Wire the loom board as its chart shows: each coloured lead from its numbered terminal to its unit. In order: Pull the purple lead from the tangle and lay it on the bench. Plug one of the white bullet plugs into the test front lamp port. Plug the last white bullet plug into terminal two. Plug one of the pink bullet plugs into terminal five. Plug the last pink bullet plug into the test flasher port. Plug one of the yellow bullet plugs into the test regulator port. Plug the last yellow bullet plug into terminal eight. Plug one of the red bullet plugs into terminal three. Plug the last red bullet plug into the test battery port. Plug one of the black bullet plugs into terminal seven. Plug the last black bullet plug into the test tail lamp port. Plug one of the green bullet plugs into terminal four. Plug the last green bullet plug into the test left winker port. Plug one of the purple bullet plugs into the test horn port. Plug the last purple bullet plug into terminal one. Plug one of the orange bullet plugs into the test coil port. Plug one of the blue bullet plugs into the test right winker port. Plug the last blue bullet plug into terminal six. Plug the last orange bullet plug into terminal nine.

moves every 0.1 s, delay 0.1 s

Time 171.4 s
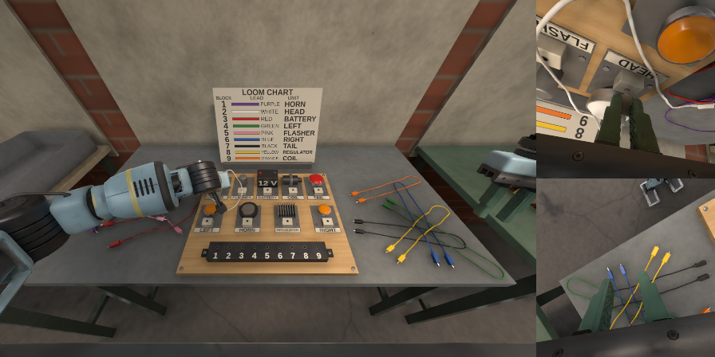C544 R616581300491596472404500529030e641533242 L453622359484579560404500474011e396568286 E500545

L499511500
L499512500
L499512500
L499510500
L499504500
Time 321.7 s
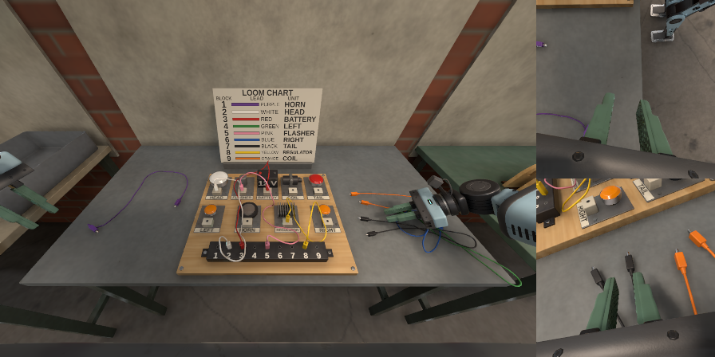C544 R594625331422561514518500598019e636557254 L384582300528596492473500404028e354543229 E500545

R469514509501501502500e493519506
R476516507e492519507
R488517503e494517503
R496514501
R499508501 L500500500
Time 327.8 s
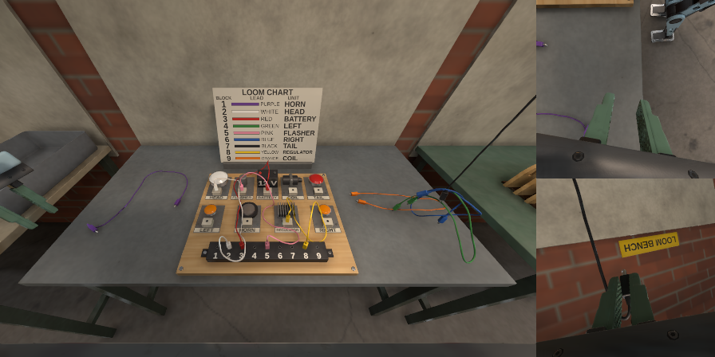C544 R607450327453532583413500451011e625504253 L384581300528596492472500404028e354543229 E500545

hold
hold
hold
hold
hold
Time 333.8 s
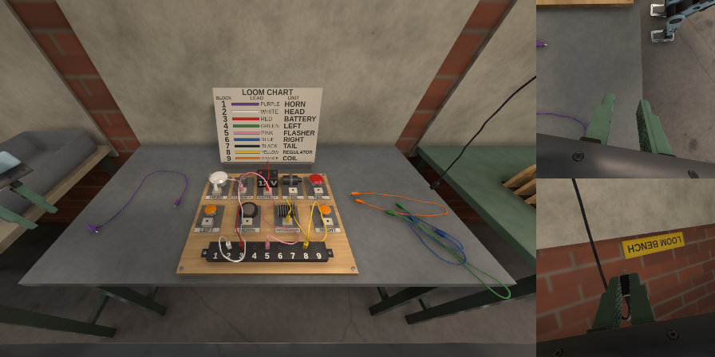C544 R607453338453532583413500451011e622504258 L384581300528596492472500404028e354543229 E500545

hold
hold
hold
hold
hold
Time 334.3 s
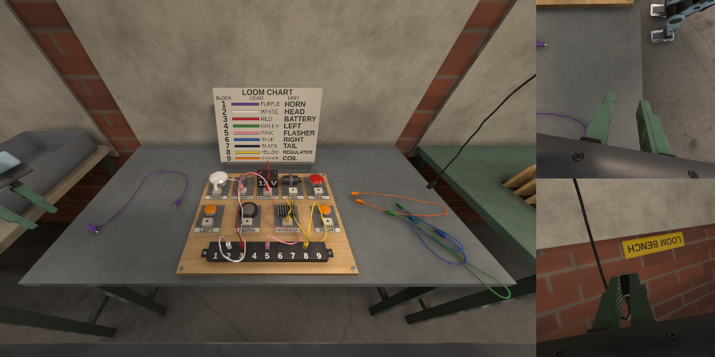C544 R607453338453532583413500451011e622504258 L384581300528596492472500404028e354543229 E500545

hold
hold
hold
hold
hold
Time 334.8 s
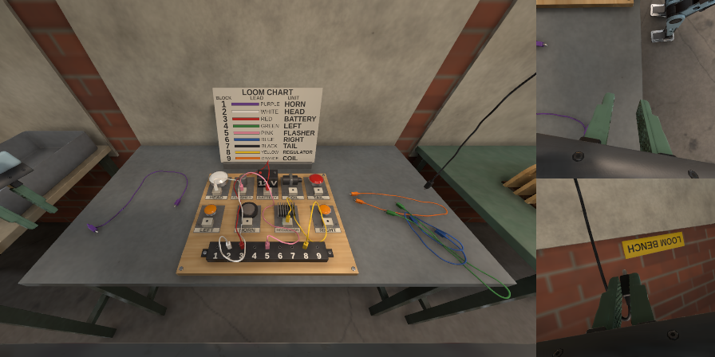C544 R607453338453532583413500451011e622504258 L384581300528596492472500404028e354543229 E500545

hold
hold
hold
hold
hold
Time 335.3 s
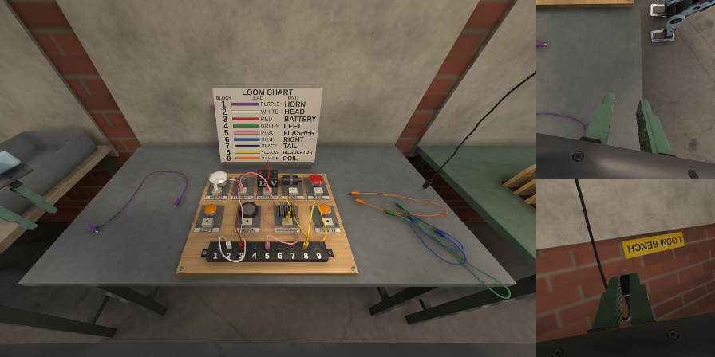C544 R607453338453532583413500451011e622504258 L384581300528596492472500404028e354543229 E500545

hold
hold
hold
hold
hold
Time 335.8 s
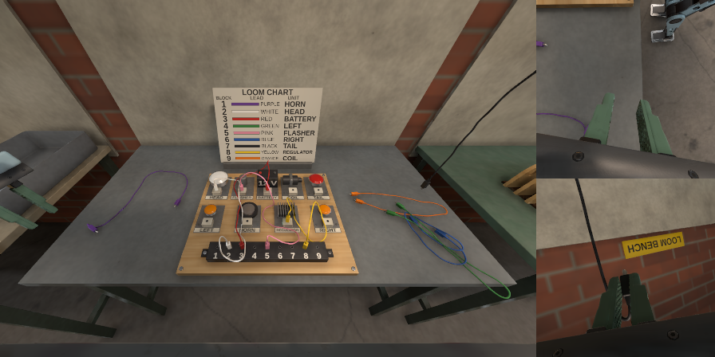C544 R607453338453532583413500451011e622504258 L384581300528596492472500404028e354543229 E500545

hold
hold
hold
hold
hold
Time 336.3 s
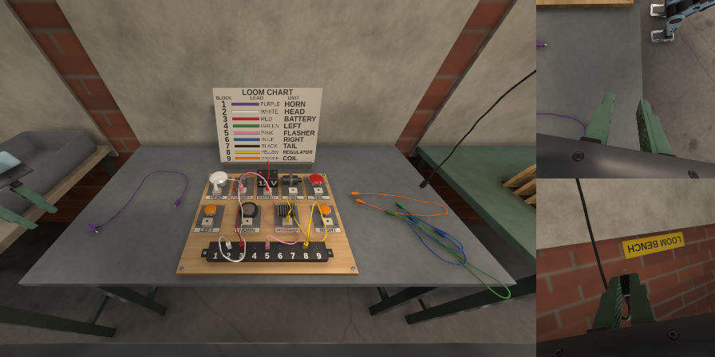C544 R607453338453532583413500451011e622504258 L384581300528596492472500404028e354543229 E500545

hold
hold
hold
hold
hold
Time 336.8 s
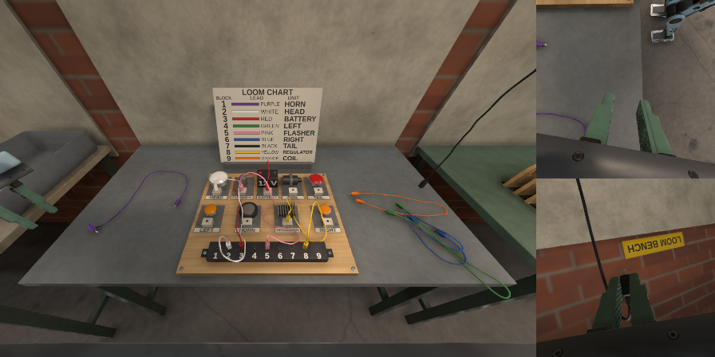C544 R607453338453532583413500451011e622504258 L384581300528596492472500404028e354543229 E500545

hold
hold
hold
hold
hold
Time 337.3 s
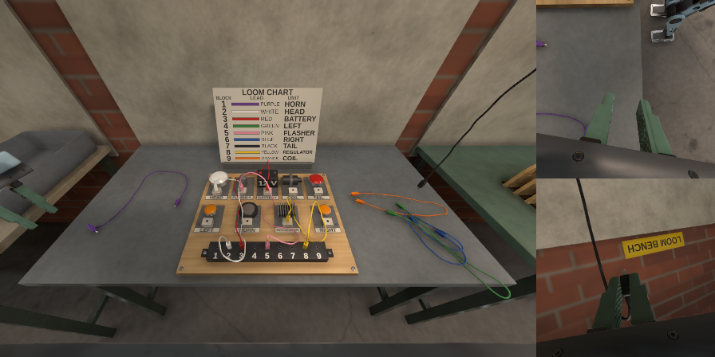C544 R607453338453532583413500451011e622504258 L384581300528596492472500404028e354543229 E500545

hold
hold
R500510495500501500500
R500521490499502499500
R501534483498503499500e529533481
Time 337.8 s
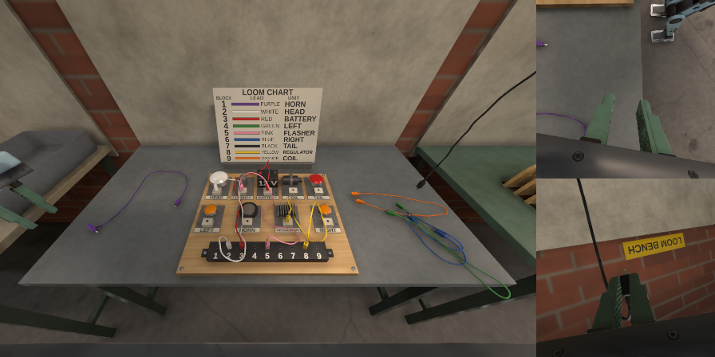C544 R607456336454532583412500452011e624506257 L384581300528596492472500404028e354543229 E500545

R499543478498503499500e532537473
R490549478497505499500
R479551480495507498500
R464546486494509498500
R452538494493511498500
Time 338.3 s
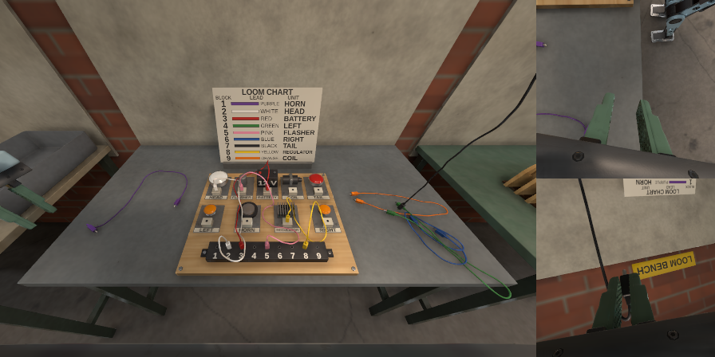C544 R601479326465538586408500462011e638524245 L384581300528596492472500404028e354543229 E500545

R444529501493512498500
R441523506493512498500e484481525
R441522507493512498500e477474530
R441523505493513499500e472474534
R443529502493513499500e468475534
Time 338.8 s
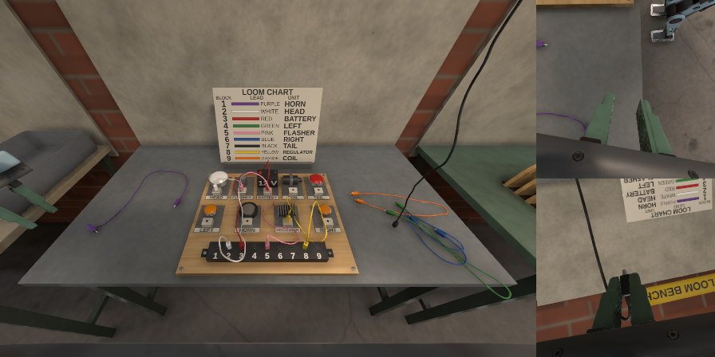C544 R571494327486549586401500484011e633519253 L384581300528596492472500404028e354543229 E500545

R446535499493512499500
R452542496493512500500
R456548494493512501500
R462552491493511501500e467494527
R466555488494510501500e469497524
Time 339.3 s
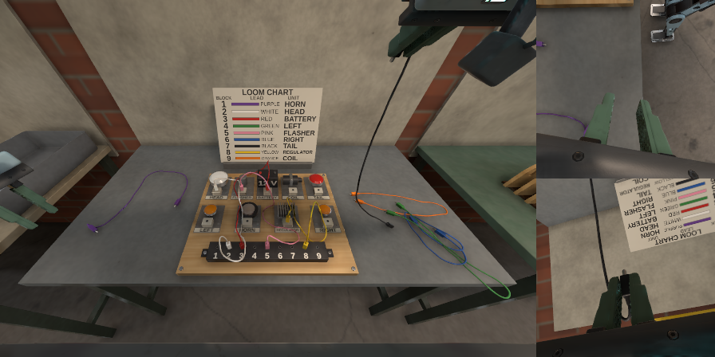C544 R544516326505560580400500506011e615510270 L384581300528596492472500404028e354543229 E500545

R470558486494510501500e470494519
R475559485494510501500e471495517
R478560484495509501500e470496516
R481561484495508502500e469495513
R482562483495509502500e466497515
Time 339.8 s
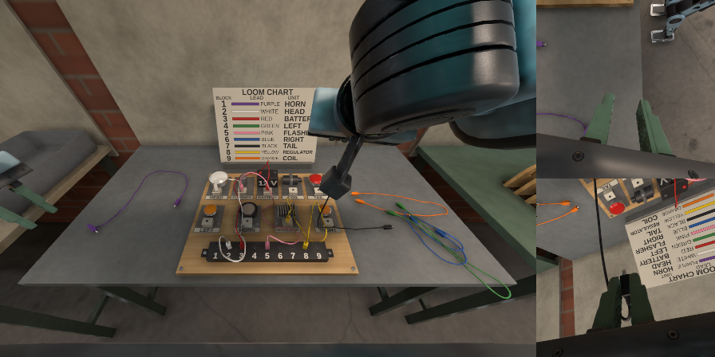C544 R530548318518567572403500524011e599507281 L384581300528596492472500404028e354543229 E500545

R483562482495509502500e463506519
R482561482495508502500e460510519
R483562483495508502500e459516519
R483562483495508502500
R484560485496508502500
